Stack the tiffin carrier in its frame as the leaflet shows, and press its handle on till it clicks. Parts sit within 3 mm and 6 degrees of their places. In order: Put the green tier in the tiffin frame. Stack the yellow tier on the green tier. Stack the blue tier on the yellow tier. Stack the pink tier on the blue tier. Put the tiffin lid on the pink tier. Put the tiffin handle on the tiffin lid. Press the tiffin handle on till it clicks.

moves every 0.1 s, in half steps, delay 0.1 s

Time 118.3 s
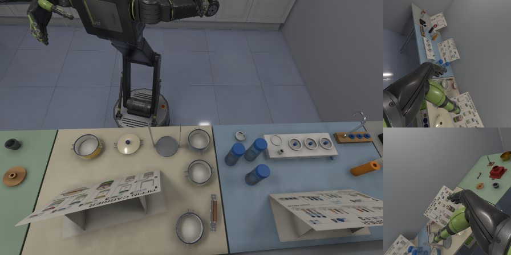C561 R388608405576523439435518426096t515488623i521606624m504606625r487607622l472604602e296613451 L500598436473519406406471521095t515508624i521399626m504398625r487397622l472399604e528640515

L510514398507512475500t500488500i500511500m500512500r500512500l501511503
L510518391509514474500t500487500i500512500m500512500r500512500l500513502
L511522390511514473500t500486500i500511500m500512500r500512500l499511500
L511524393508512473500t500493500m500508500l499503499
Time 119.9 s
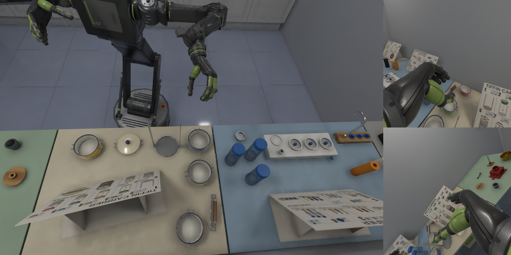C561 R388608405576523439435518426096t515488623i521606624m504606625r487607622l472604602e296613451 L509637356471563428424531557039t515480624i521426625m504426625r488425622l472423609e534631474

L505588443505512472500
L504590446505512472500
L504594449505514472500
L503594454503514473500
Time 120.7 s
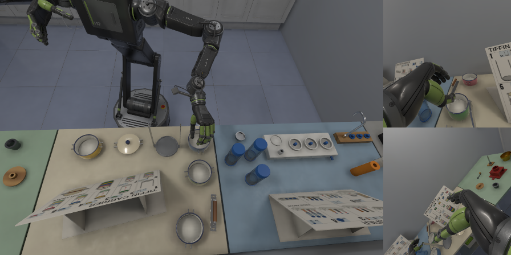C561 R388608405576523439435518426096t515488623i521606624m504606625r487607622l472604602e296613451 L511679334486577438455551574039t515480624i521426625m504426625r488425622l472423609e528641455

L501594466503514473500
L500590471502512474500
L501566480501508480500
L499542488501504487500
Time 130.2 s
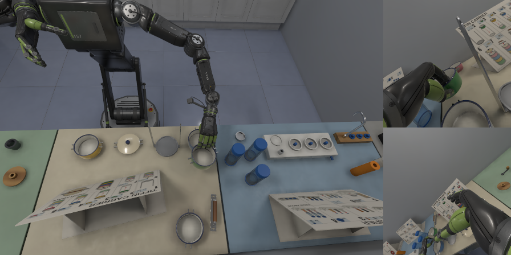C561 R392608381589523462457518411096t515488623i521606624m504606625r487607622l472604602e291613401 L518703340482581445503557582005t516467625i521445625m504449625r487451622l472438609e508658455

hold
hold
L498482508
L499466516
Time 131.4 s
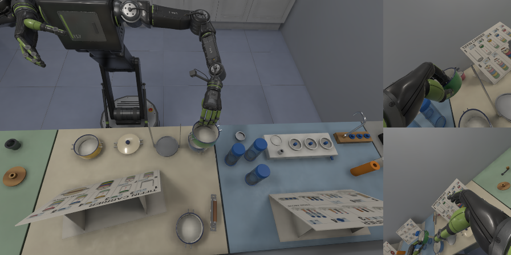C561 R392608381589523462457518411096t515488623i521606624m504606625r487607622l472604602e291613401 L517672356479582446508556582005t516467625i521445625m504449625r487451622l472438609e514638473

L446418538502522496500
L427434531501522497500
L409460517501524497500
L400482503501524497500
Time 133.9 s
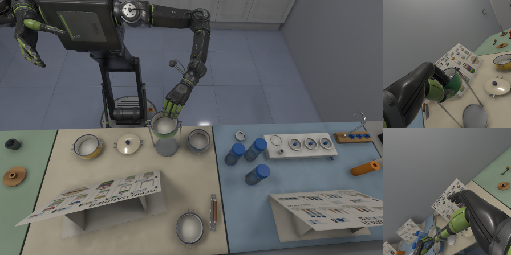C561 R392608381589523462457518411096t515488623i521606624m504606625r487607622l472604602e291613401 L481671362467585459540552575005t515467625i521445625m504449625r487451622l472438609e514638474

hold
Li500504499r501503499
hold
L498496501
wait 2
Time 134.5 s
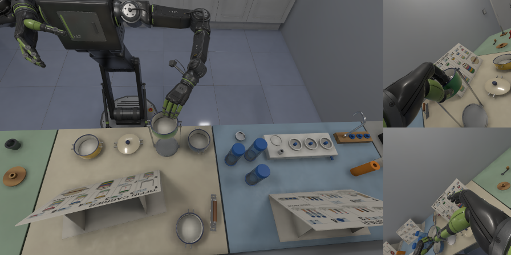C561 R392608381589523462457518411096t515488623i521606624m504606625r487607622l472604602e291613401 L481671362467585459540552575005t515467624i521444626m504449625r488452622l472438609e514638474

L498498504
L498500504502502499500
L498506504
L498508501
L498510501
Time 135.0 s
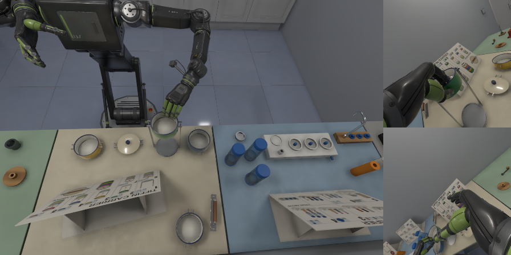C561 R392608381589523462457518411096t515488623i521606624m504606625r487607622l472604602e291613401 L481672362467585460541551576005t515467624i521444626m504449625r488452622l472438609e514638473

L498510501
L498508504
L498502504
L497498502
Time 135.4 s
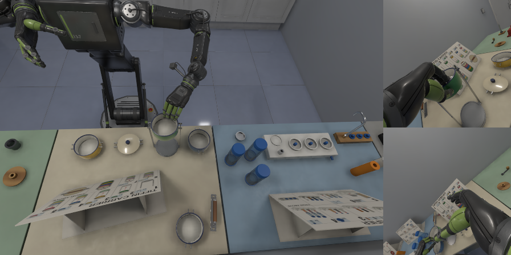C561 R392608381589523462457518411096t515488623i521606624m504606625r487607622l472604602e291613400 L481675362467585460541551576005t515467624i521444626m504449625r488452622l472438609e514639473

L498498501
hold
hold
L497496502
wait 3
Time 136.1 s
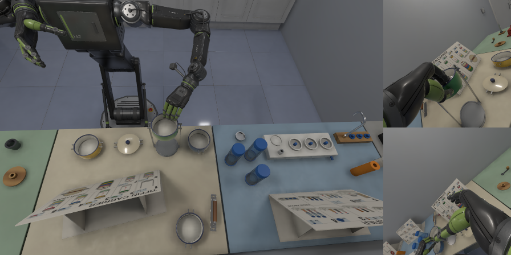C561 R392608381589523462457518411096t515488623i521606624m504606625r487607622l472604602e291613401 L481676362467585460541551576005t515467624i521444626m504449625r488452622l472438609e514639473

L498506501497500499500t499491497i499506498r500502499
L499520503
L498538504497502502500
L497550502
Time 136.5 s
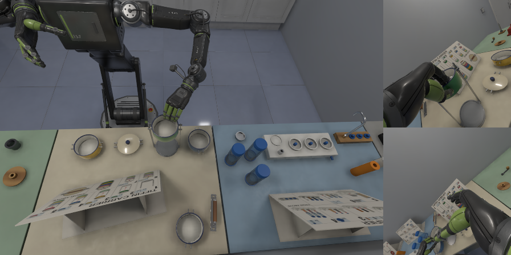C561 R392608381589523462457518411096t515488623i521606624m504606625r487607622l472604602e291613401 L481679362467585459541552575005t515467624i520445626m504449625r487452622l472438609e514639473

L497562502
L498566501
L498566501
L497566499
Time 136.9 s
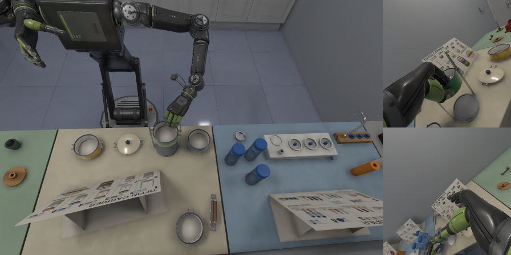C561 R392608381589523462457518411096t515488623i521606624m504606625r487607622l472604602e291613400 L481693363465584459541553574005t515467624i520445626m504449625r487452622l472438609e514643471

L497566502
L497566502
L498566501
L498562501
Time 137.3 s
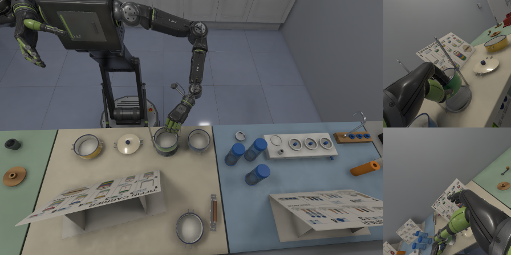C561 R392608381589523462457518411096t515488623i521606624m504606625r487607622l472604602e291613400 L481708363465584459541553574005t515467624i520445626m504449625r487452622l472438609e513651468

L498546501
L497530502
L498516501
L498512501
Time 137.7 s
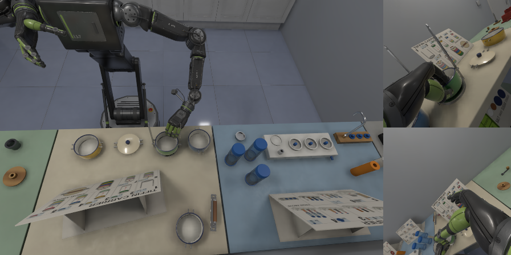C561 R392608381589523462457518411096t515488623i521606624m504606625r487607622l472604602e291613400 L481717363465584459541553574005t515467624i520445626m504449625r487452622l472438609e511657466

L498506501
L498504501
hold
hold
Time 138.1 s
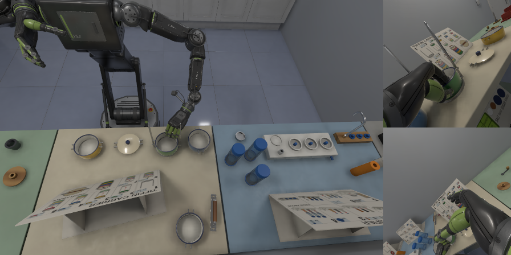C561 R392608381589523462457518411096t515488623i521606624m504606625r487607622l472604602e291613401 L481719363465584459541553574004t515467624i520445626m504449625r487452622l472438609e510659466

hold
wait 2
L496492501503500498500
L496486501508500497500
L497486502507500500500
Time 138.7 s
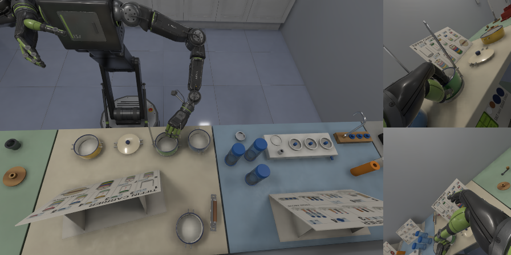C561 R392608381589523462457518411096t515488623i521606624m504606625r487607622l472604602e291613400 L481719363466585460542551575004t515467624i520445626m504449625r487452622l472438609e510658466

L498490501504498499500
L497498502
L497504502502500499500
L498504501
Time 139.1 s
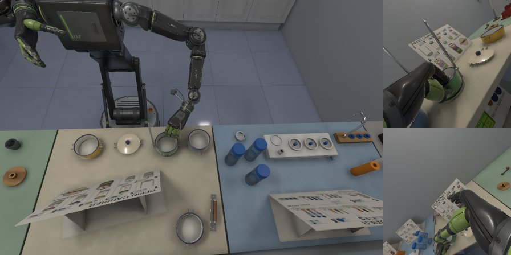C561 R392608381589523462457518411096t515488623i521606624m504606625r487607622l472604602e291613400 L481718363467587463541548577004t515467624i520445626m504449625r487452622l472438609e511656465

L498502501
hold
hold
hold
hold
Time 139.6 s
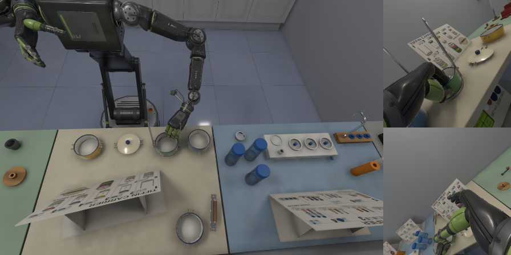C561 R392608381589523462457518411096t515488623i521606624m504606625r487607622l472604602e291613400 L481719363467587464541548577004t515466624i520445626m504449625r487452622l472438609e511657465

hold
Lt499496499i500502499r500501499
Lt500501500i500501500r500501500
Lt500502500i500498500m500498500r500498500l500498500
Lt500504500i500496500m500495500r500495500l500496500
Lt500510500i500485500m500487500r500486499l500491500
Lt500511500i500486499m500486500r499482500l500495500
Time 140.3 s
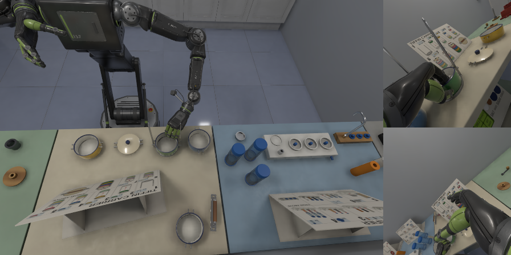C561 R392608381589523462457518411096t515488623i521606624m504606625r487607622l472604602e291613400 L481720363467587464541548577011t515470624i520442626m504446625r487448622l472435609e511657465

Lt500505500i500491499m500488500r501489500l501495500
Lt500500501i501498500r501492500
Lm500497501
Lt500498500i500501500
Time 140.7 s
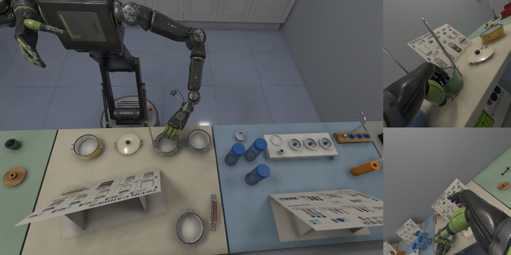C561 R392608381589523462457518411096t515488623i521606624m504606625r487607622l472604602e291613400 L481719363467587464541548577031t515477625i521430625m504432625r488433622l473429609e511657465

L498492501i500501500
L498480501
L497466502
L498454504
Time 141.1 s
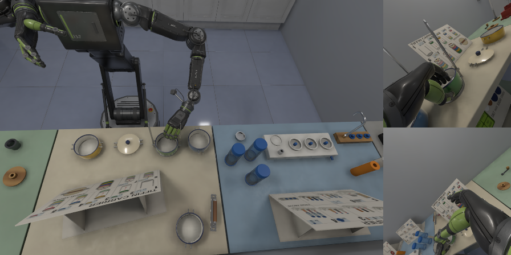C561 R392608381589523462457518411096t515488623i521606624m504606625r487607622l472604602e291613400 L481717363467587464541548577029t515475624i521431625m504431626r488431622l473429609e511656465

L499454503
L498460501
L497474502
hold
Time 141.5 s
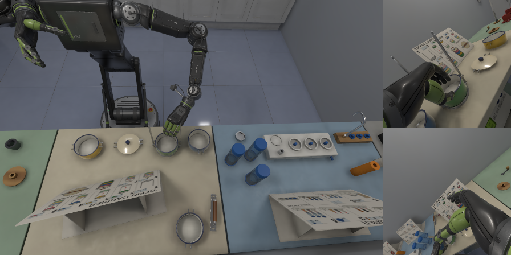C561 R392608381589523462457518411096t515488623i521606624m504606625r487607622l472604602e291613400 L481709363467587464541548577029t515475624i521431625m504431626r488431622l473429609e512651466

hold
L498496501
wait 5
L498500501
hold
hold
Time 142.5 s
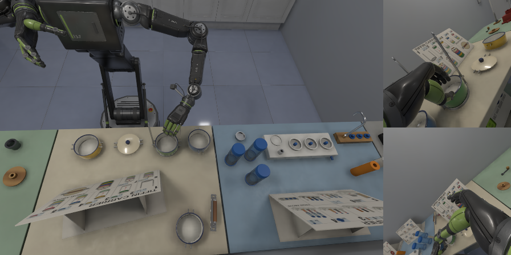C561 R392608381589523462457518411096t515488623i521606624m504606625r487607622l472604602e291613400 L481708363467587464541548577029t515475624i521431625m504431626r488431622l473429609e513650467

hold
L505494514t500506500i500495500m500495500r500495500l500495500
L509488530
L496482554
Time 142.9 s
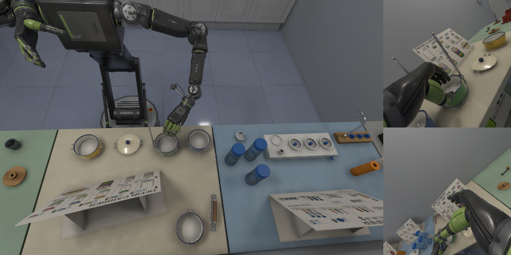C561 R392608381589523462457518411096t515488623i521606624m504606625r487607622l472604602e291613400 L481708363467587464541548577031t515476624i521430625m504430626r488430622l473428609e513650467

L471478567
L435482550
L404486523
L389492501499498503500
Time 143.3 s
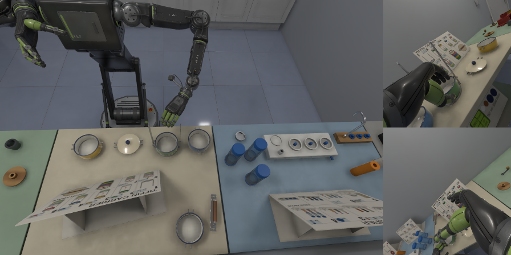C561 R392608381589523462457518411096t515488623i521606624m504606625r487607622l472604602e291613401 L476705374467587463541548577039t515481624i521426625m504426626r488426622l473424609e514640475

L387496491496496505500
L388496485492492506500
L390494481490488507500
L390496481491486508500
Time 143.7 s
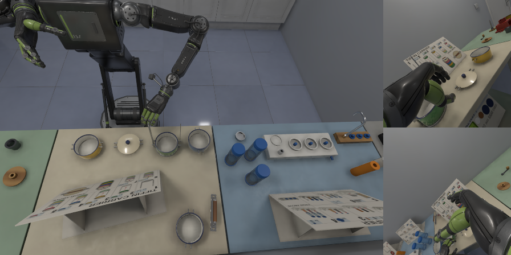C561 R392608381589523462457518411096t515488623i521606624m504606625r487607622l472604602e291613400 L452704373466585460537551577040t515481624i521426625m504426626r488426622l473424609e513647471

L389498480491486508500
L390498479488486508500e462586441
L390500479488486508500
L390500479488486508500
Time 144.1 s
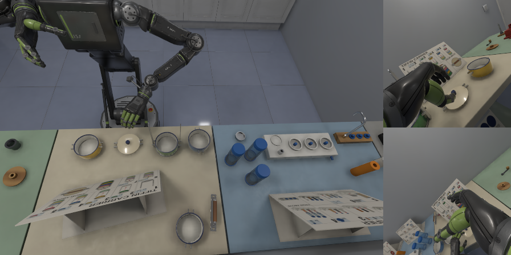C561 R392608381589523462457518411096t515488623i521606624m504606625r487607622l472604602e291613400 L429704368466580451526558577040t515481624i521426625m504426626r488426622l473424609e508664459

L390502479489486505500
L390502479489486505500
L393506479487486506500e399586453
L394508481487486506500
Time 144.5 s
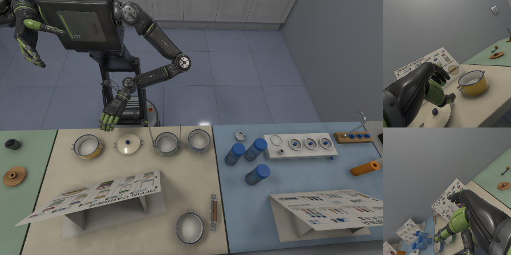C561 R392608381589523461457518411096t515488623i521606624m504606625r487607622l472604602e291613400 L405704362467574441515565574040t515481624i521426625m504426626r488426622l473424609e491685448

L403510482489488505500
L428514487492490503500
L457514494495494503500
L482508498
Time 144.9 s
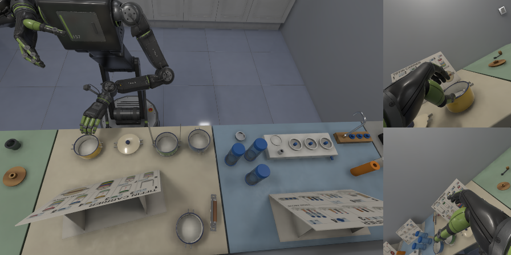C561 R391608381589523461457518411096t515488623i521606624m504606625r487607622l472604602e291613400 L385707358471568433506571570040t515481624i521426625m504426626r488426622l473424609e470699442

hold
hold
hold
hold
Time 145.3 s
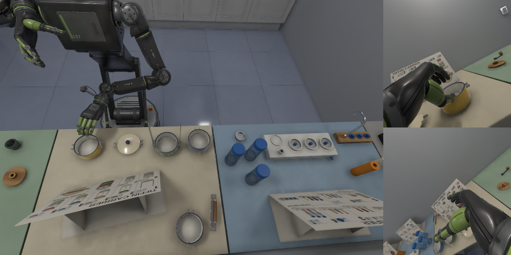C561 R392608381589523462457518411096t515488623i521606624m504606625r487607622l472604602e291613400 L383708358470567432504572569040t515481624i521426625m504426626r488426622l473424609e467701442

hold
hold
L501498502
L504498502
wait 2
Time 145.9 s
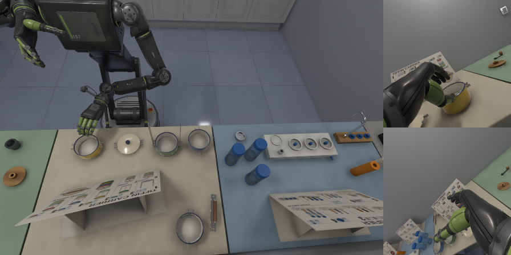C561 R391608381589523462457518411096t515488623i521606624m504606625r487607622l472604602e291613400 L384708358470567432504572569040t515481624i521426625m504426626r488426622l473424609e467701442

hold
L500508500t500497500i500501500m500501500r500503500l500503500
L499518498t500492499i500504499m500503499e497500499
L501530497499498498500t500497500i500502500m500501500e495504503
L501534497t500493499i500504499m500503499
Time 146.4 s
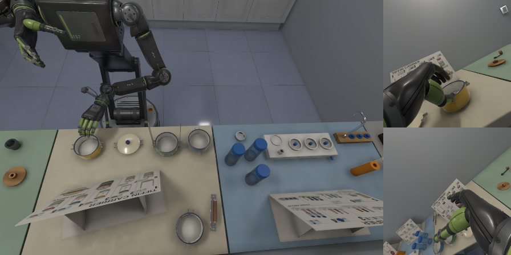C561 R391608381589523462457518411096t515488623i521606624m504606625r487607622l472604602e291613400 L383710357470567432504572569035t515478624i521428625m504427625r488428622l473426609e467701442

L500536500500500500500t500500501i500500501m500501500
L500530500t500494499i500503500m500502500
L501522502t500503501i500500501
L501512502
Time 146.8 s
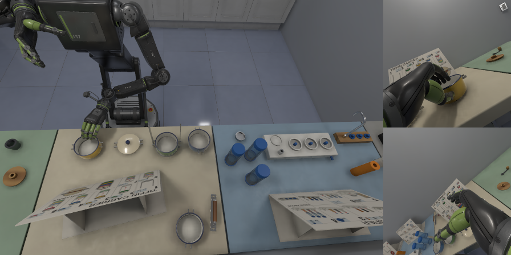C561 R391608381589523462457518411096t515488623i521606624m504606625r487607622l472604602e291613400 L383718357471567432504572569029t515474624i521430625m504429625r488429622l473427609e465702444

Lt500505501i500499500
Lt500502500
hold
hold
Lt500494500i500505500m500505500r500505500l500505500
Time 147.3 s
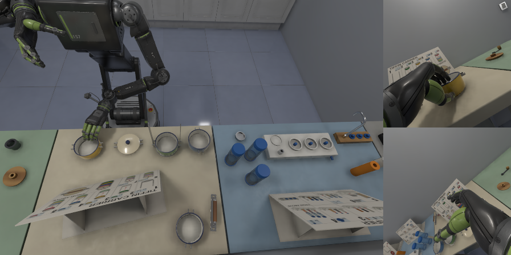C561 R391608381589523462457518411096t515488623i521606624m504606625r487607622l472604602e291613400 L384720357471567432504572569032t515477625i521430625m504430625r488429622l473427609e465703445

hold
Li500505500m500505500r500505500l500505500
Lt499500500i500505500m500505500r500505500l500501500
Lt500501500i500505500m500505500r500505500
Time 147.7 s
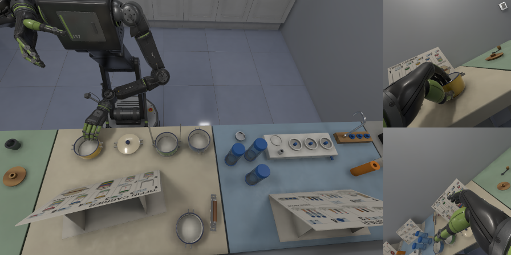C561 R391608381589523462457518411096t515488623i521606624m504606625r487607622l472604602e291613400 L384719357471567432504572569022t515472625i521435625m504435625r488434622l473431609e465703445

Li500505500m500505500r500505500l500499500
Li500505500m500505500r500505500
Li500505500m500505500r500505500
Li500506500m500505500r500505500
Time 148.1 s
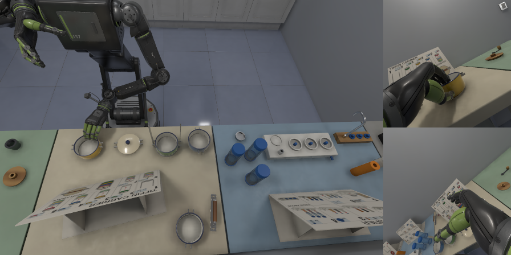C561 R391608381589523462457518411096t515488623i521606624m504606625r487607622l472604602e291613400 L384719357471567432504572569016t515473625i521442626m504442625r488441622l473430609e465703445

Li500506500m500505500r500505500
Li500501500m500505500r500505500
Lt500494499i500503499m500500499r500506500
Lt500490498i499505498m500499499
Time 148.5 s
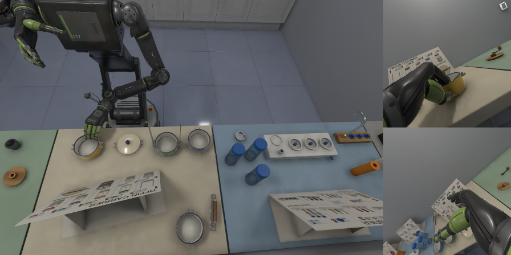C561 R391608381589523462457518411096t515488623i521606624m504606625r487607622l472604602e291613400 L384719357471567432504572569012t515473625i521444626m504448625r488447622l473430609e465703445

Lt500491498r500502499
Lt500494499i500506498r500502499
L499494503m500501500
L501488502t499495499r500501500
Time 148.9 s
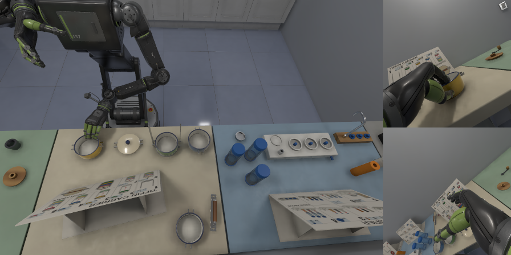C561 R391608381589523462457518411096t515488623i521606624m504606625r487607622l472604602e291613400 L384720357471567432504572569010t516471624i521445626m504446624r487449622l472430609e465703445

L500472500i499504499
L500456500
L499440503e510484479
L501432504t500493498e511480473
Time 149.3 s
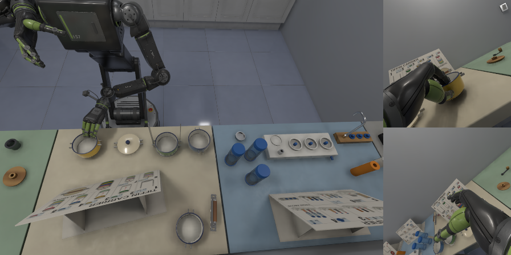C561 R391608381589523462457518411096t515488623i521606624m504606625r487607622l472604602e291613400 L384713356471567432504572569010t515471625i521446626m504447624r487449622l472430609e466702444

L499440503t500492498i500505498e508484477
L499456503r500501499e503490483
L499474503r500502499e502494492
hold
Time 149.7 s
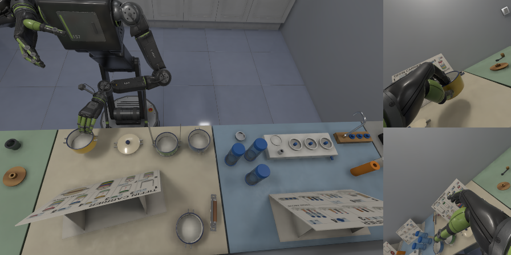C561 R391608381589523462457518411096t515488623i521606624m504606625r487607622l472604602e291613400 L383702357471567432504572569008t515470624i521447625m504447624r487450622l472430609e467699439

Lr500501500
hold
hold
L501482502
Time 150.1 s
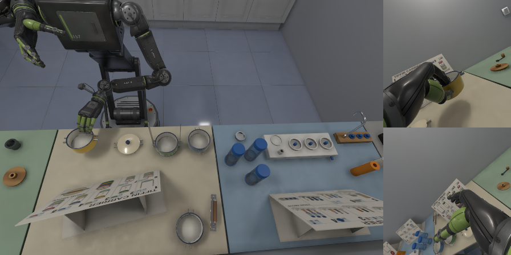C561 R391608381589523462457518411096t515488623i521606624m504606625r487607622l472604602e291613400 L384702357471567432504572569008t515470624i521447625m504447624r487450622l472430609e467698439

L507464503
L522438507500502500500
L541422513r501502499e546460483
L557416519501504502500
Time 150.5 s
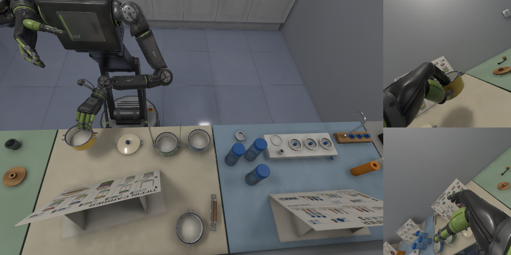C561 R391608381589523462457518411096t515488623i521606624m504606625r487607622l472604602e291613400 L387693357471567432505572570008t515470624i521447625m504447624r487450622l472430609e470696437

L569422523
L579430523503502501500
L585436524502504499500e587430527
L586442526500504500500e589420541
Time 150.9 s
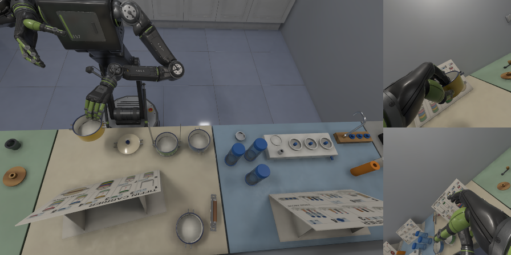C561 R392608381589523462457518411096t515488623i521606624m504606625r487607622l472604602e291613400 L402678361469569434506570571008t515470624i521447625m504447624r488451622l472430609e485685438

L590444528501502502500
L590448528503502501500
L591450527502504499500
L594452527500504500500
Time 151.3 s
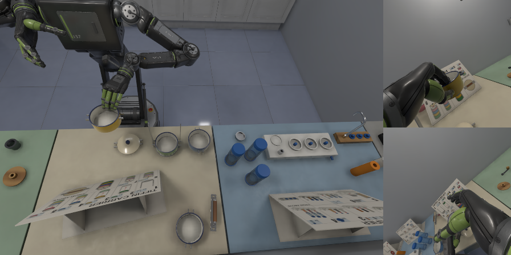C561 R392608381589523462457518411096t515488623i521606624m504606625r487607622l472604602e291613400 L421667367467569436507569572008t516470624i521447625m504447624r488451621l472430609e503667450

L594456527501504502500
L593458528
L596458526502502499500
L595460522502504499500
